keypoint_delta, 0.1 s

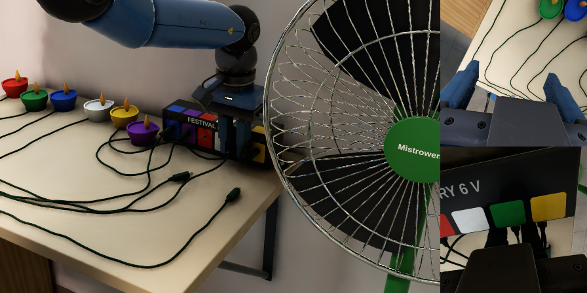R 35 463 881, 1 100 3, 87 0 -49, 23. L -491 278 1049, 0 100 0, 100 0 -8, 94. Base. Camera 505, 1 46 89, 100 -2 0

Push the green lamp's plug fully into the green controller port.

R499493497500501501500501501 L500500499500499501500499501 B499500500
